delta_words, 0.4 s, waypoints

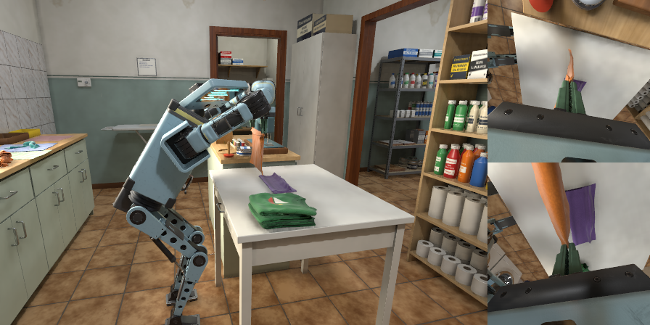R 105 192 1417, 2 99 -14, 97 1 23, 3. L 53 187 1639, 3 99 -12, 97 0 23, 3. Base. Camera 1291, 0 25 97, 100 -1 0

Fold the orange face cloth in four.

R right 0 tipaway 0 close 1 L right 0 tipaway 0 close 3 B498500500
